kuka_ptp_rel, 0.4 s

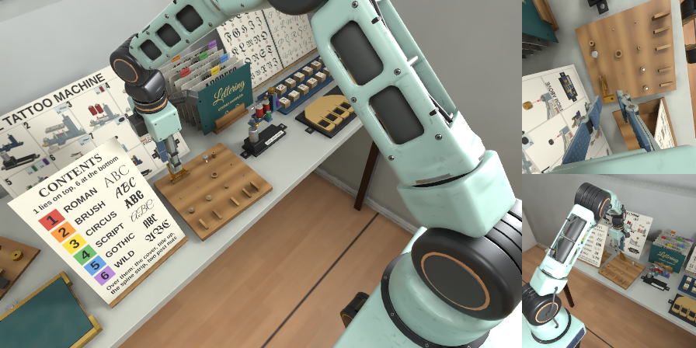R joints 9 45 24 83 -24 50 -63, 631 64 115, 11 -1 -99, -99 8 -11, 35. Torso joints 400. Base. Camera 78 279 682, 48 -44 -76, -72 -69 -5

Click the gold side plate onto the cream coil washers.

PTP_REL {A1 -0.29, A2 1.21, A3 -0.46, A4 -0.04, A5 -0.42, A6 -1.18, A7 0.26}
